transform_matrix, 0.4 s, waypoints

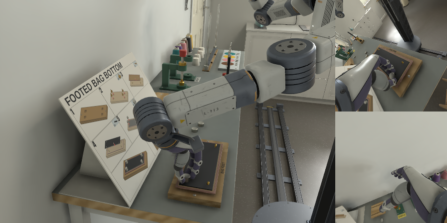R 544 -362 459, 49 66 -57, 75 -65 -11, 96, tips 15 -12 123, 21 106 124, 4 106 125, -13 107 122, -28 104 102. L 559 423 43, 0 0 -100, 62 79 0, 15, tips 14 -32 124, 23 -61 125, 6 -63 125, -10 -43 56, -22 -42 51. Base. Camera 576 1036 515, 5 -90 -43, -100 -6 2
right matrix: 0.445 0.748 0.491 0.544 0.377 -0.654 0.656 -0.362 0.812 -0.107 -0.573 0.459; gripper: 0.096; thumb: 0.015 -0.012 0.123; index: 0.021 0.106 0.124; middle: 0.004 0.106 0.125; ring: -0.013 0.107 0.122; little: -0.028 0.104 0.102
left matrix: -0.785 0.619 -0.004 0.559 0.619 0.785 -0.001 0.423 0.002 -0.003 -1.000 0.043; gripper: 0.015; thumb: 0.014 -0.032 0.124; index: 0.023 -0.061 0.125; middle: 0.006 -0.063 0.125; ring: -0.010 -0.043 0.056; little: -0.022 -0.042 0.051
base: 0.000 0.000 0.000

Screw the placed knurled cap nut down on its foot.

right matrix: 0.444 0.750 0.491 0.544 0.377 -0.653 0.656 -0.362 0.812 -0.107 -0.573 0.459
left matrix: -0.985 -0.174 0.001 0.558 -0.174 0.985 0.007 0.423 -0.003 0.007 -1.000 0.043; gripper: 0.022; thumb: 0.014 -0.029 0.124; index: 0.023 -0.064 0.125; middle: 0.006 -0.066 0.125; little: -0.021 -0.041 0.051
